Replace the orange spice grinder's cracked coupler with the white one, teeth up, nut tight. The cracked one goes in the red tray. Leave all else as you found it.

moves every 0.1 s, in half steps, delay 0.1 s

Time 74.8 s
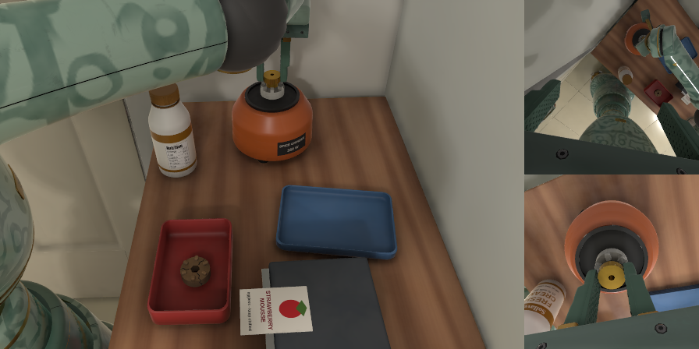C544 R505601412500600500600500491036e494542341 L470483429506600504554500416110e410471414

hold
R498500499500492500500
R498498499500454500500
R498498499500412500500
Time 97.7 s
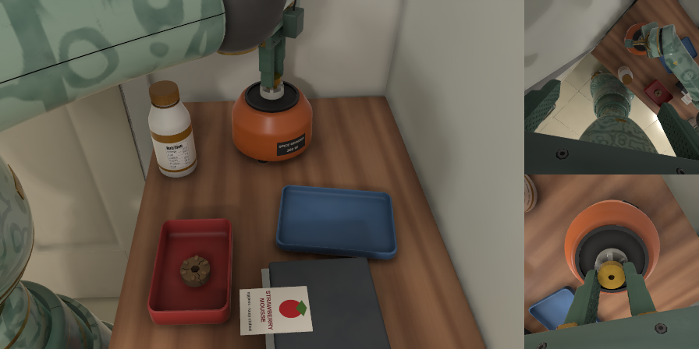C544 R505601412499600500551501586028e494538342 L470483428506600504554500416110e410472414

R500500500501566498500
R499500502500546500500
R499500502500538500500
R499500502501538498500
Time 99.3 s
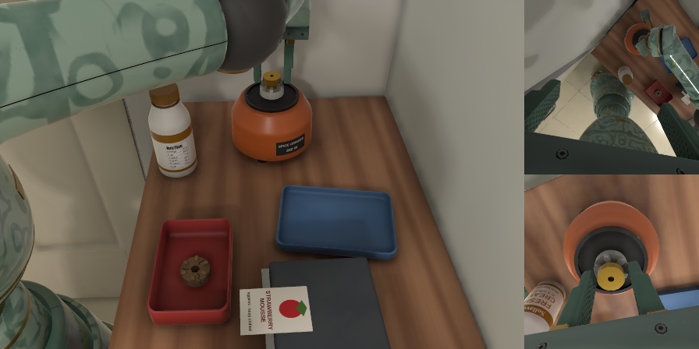C544 R505602412499600500600501491038e494542341 L470484429506600504554500416110e410472414

R498498499500452500500
R500498500500412500500
R501498498500392500500
R498498499499386502500
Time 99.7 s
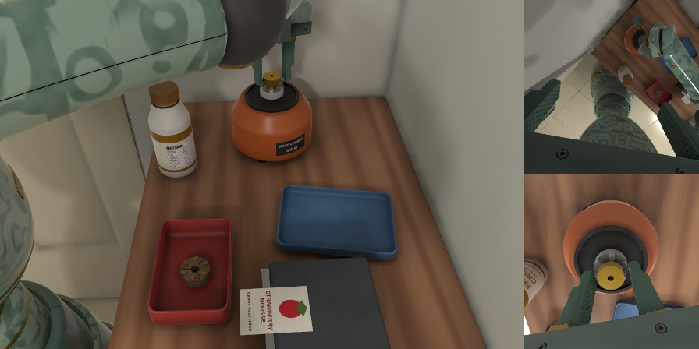C544 R505601412500600500594500533038e494541341 L470483429506600504554500416110e410472414

R498500499499386502500
R500498500500386500500
R500498500500386500500
R498500499499386502500
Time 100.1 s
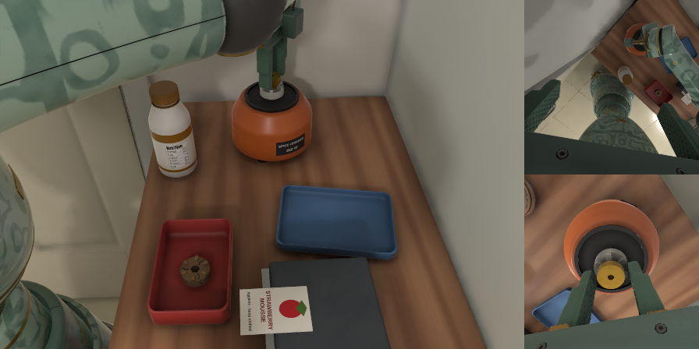C544 R505601412500600500538500592038e494538342 L470483429506600504554500416110e410472414

R498500499499386502500
R500498500500388500500
R500498500500388500500
R498498499499386502500
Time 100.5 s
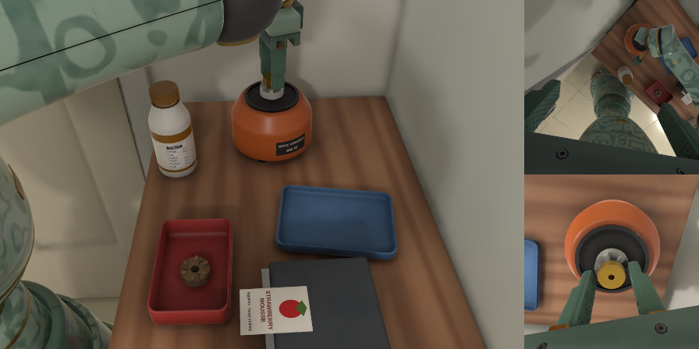C544 R505601412500600499458501591038e494536342 L470483429506600504554500416110e410472414

R498498499499386502500
R500498500500386500500
R500500500500386500500
R500500500499386502500
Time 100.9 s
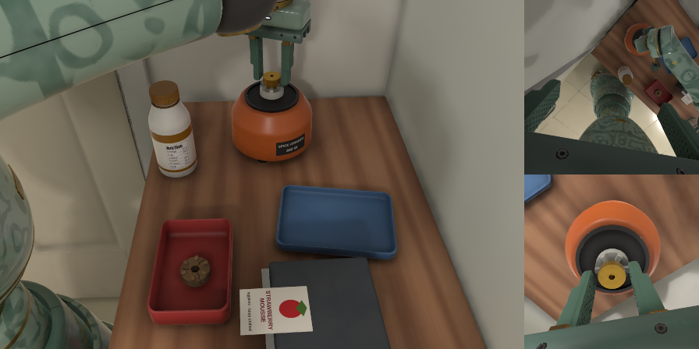C544 R505601412501600499404501530038e494534342 L470483429506600504554500416110e410472414

R498498499499386502500
R498498499499386502500
R501498498500388500500
R498500499499388502500
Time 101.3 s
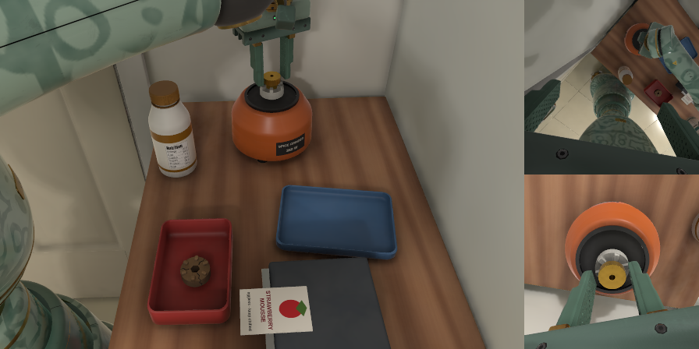C544 R505601412501600500414501449038e493532343 L470483429506600504554500416110e410472414

R498498499499386502500
R500498500499386502500
R500498500500386500500
R498498499500394500500
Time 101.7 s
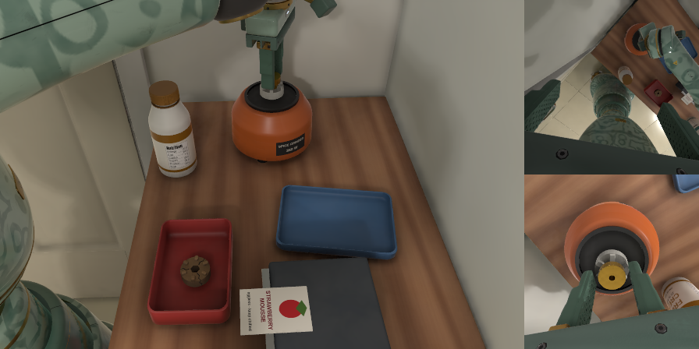C544 R505601412500600500479500402038e493531343 L470483429506600504554500416110e410472414

R498498499499432502500
hold
R500500500500496500500
R498500499
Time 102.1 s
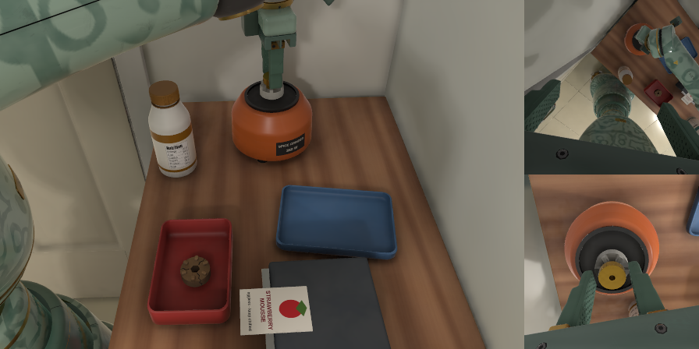C544 R505601412500600500520500402038e493531343 L470483429506600504554500416110e410472414

hold
R498500499500500500486
hold
hold
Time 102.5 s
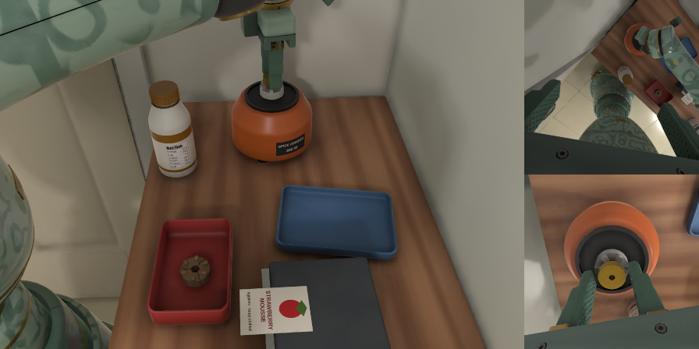C544 R504601412500600500520500402027e493531343 L470483429506600504554500416110e410472414

R500498500
R500498500500508500500
R500498500500548500496
R500498500501590498500
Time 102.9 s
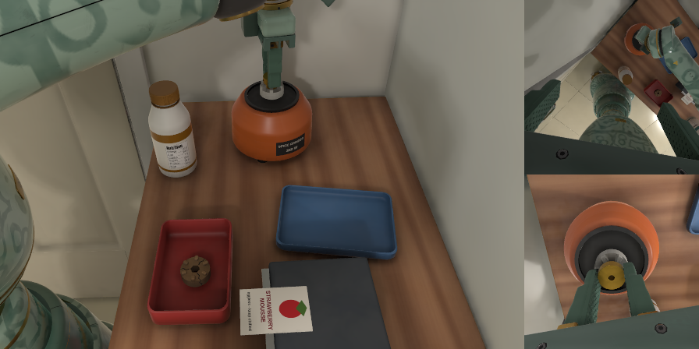C544 R504601412500600501514501401027e493531342 L470483429506600504554500416110e410472414

R500498500501608498500e503510495
R500498500501608498500
R500498500501584498500
R500498500501556498500
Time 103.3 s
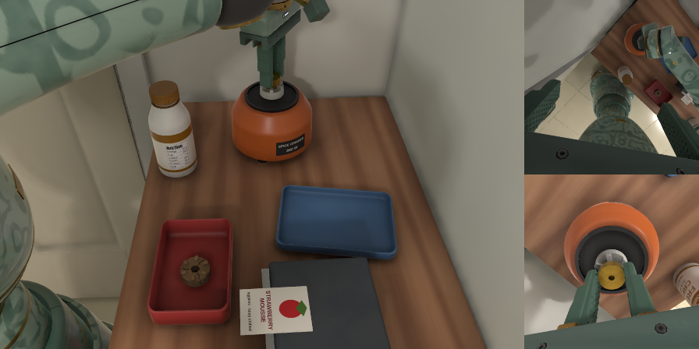C544 R505601412500600500443500418027e494532342 L470483429506600504554500416110e410471414

R500498500501540498500
R498498499500484500500
hold
hold
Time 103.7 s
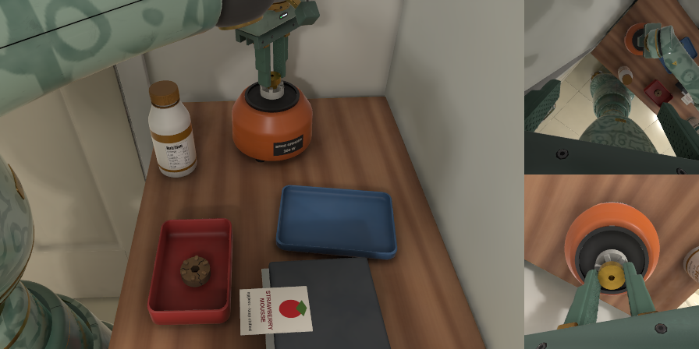C544 R505601412501600500437501423027e494532342 L470483429506600504554500416110e410471414

hold
hold
R498498499499510502504
R498498499499522502500
R498498499499528502500
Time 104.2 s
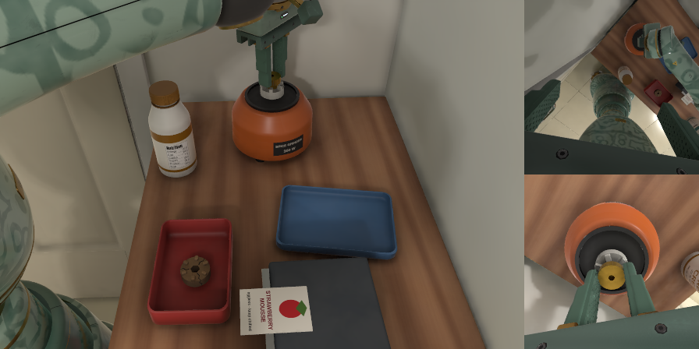C544 R505601412501600500436501423027e494532342 L470483429506600504554500416110e410471414

R498498499499526502500
R499498497499516502500
hold
R499498497500502500500
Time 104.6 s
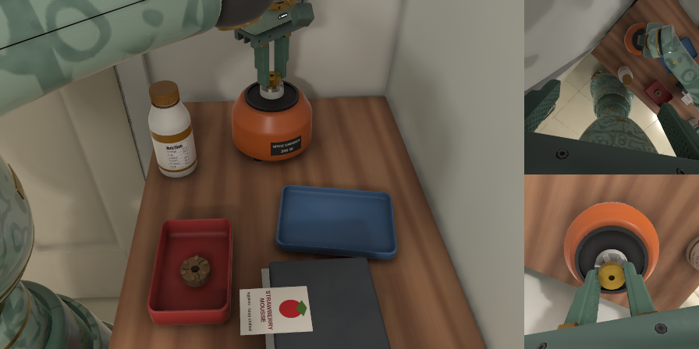C544 R505601413500600500424500435027e493533343 L470484429506600504554500416110e410471414

hold
hold
R498504499
R498506499500502500500
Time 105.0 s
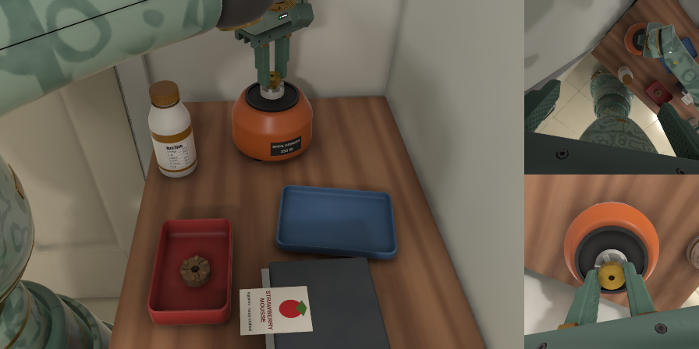C544 R505601412500600500424500435027e494533342 L470484429506600504554500416110e410471414

R498508499500510500500
R498508499500516500500
R498508499500516500500
R500500500500496500500
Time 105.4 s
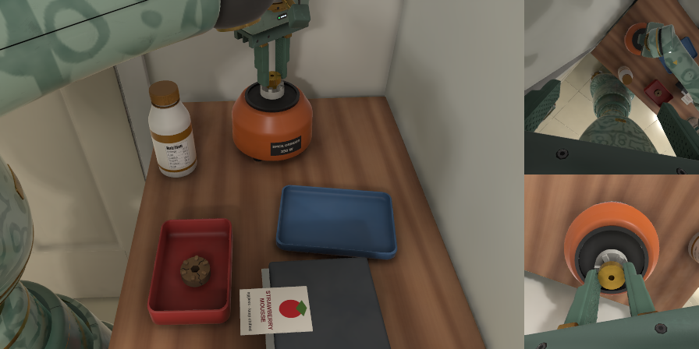C544 R505601412500600500420500441027e493533343 L470483428506600504554500416110e410471414

hold
hold
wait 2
R498502499500502500500
R498504499500506500500
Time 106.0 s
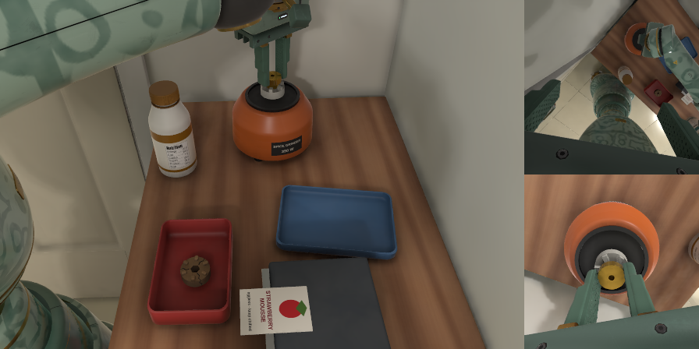C544 R505601412500600500421500439027e493533342 L470483429506600504554500416110e410471414

R498506499500514500500
R498506499500522500500
hold
R500506500499508502500
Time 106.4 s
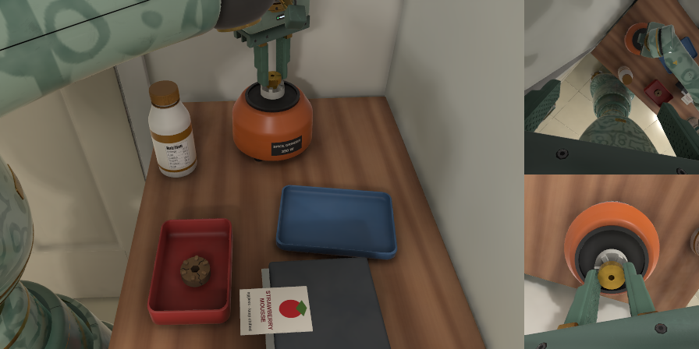C544 R505601413500600500416500446027e494533342 L470483428506600504554500416110e410471414

hold
hold
R498502499500504500533
R498498499
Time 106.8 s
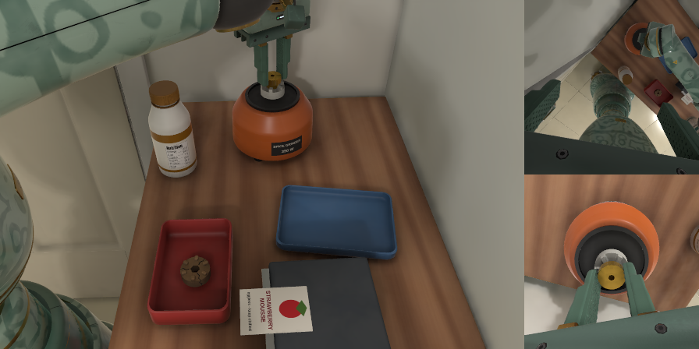C544 R505601413500600500415500447027e493533343 L470483428506600504554500416110e410471414

R500482500500502500500
R500464496
R500452479
R503450461
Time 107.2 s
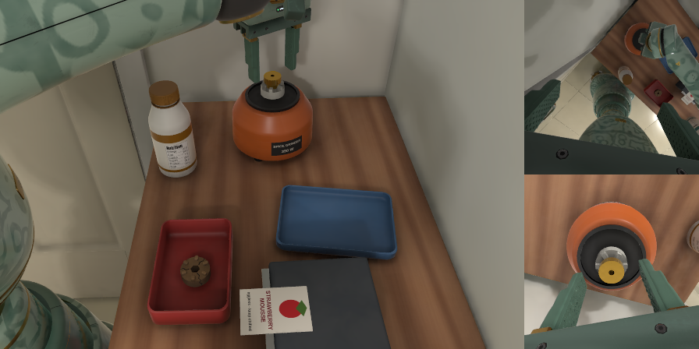C544 R505597412500600500415500448060e494531342 L470483429506600504554500416110e410471414

R505456435
R505466417
R505474408
R504478412
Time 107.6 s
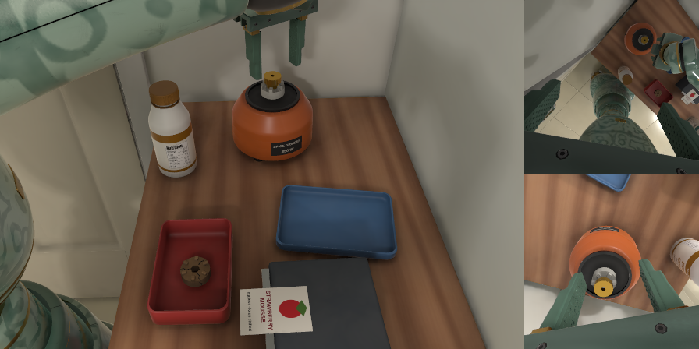C544 R506589398500600501415501448060e501523329 L470483429506600504554500416110e410471414

R503484425
R502488440
R501494464
hold
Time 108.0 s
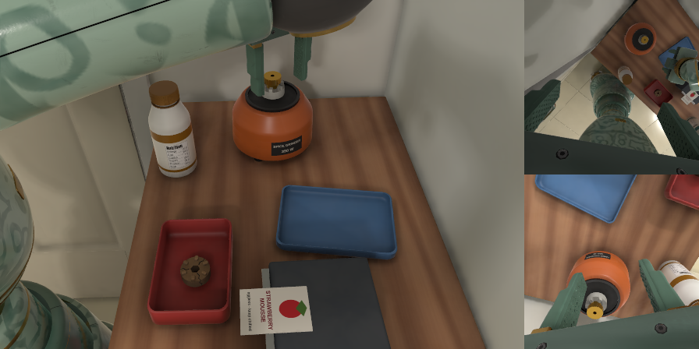C544 R507585383500600501415501448060e507519313 L470483429506600504554500416110e410471414

hold
hold
hold
hold
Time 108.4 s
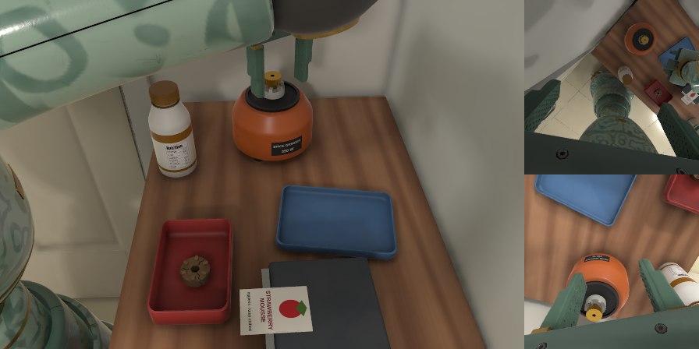C544 R507585383500600500415500448060e507519311 L470483429506600504554500416110e410471414

hold
hold
hold
hold
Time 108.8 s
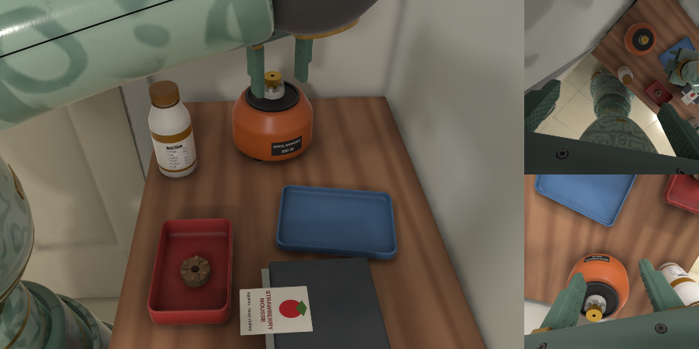C544 R507585383500600500415500448060e507519312 L470483429506600504554500416110e410471414

hold
hold
hold
hold
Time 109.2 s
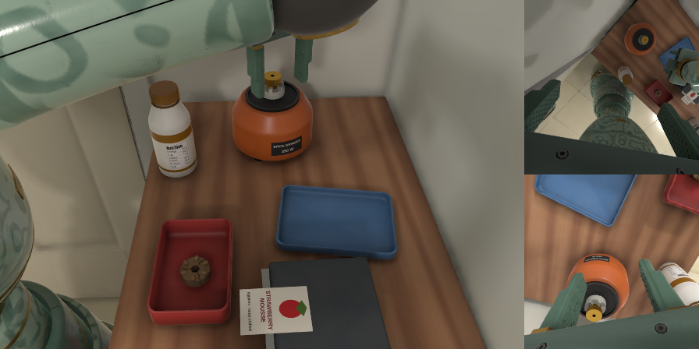C544 R507585383500600500415500448060e507519312 L470483429506600504554500416110e410471414

done
